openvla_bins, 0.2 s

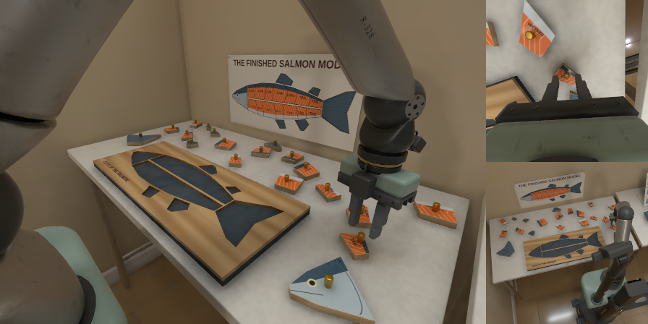R 224 116 444, 2 91 41, 52 34 -78, 32. Base. Camera 1172, -2 -91 -42

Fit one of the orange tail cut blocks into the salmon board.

129 139 133 130 128 127 74 128 128 128
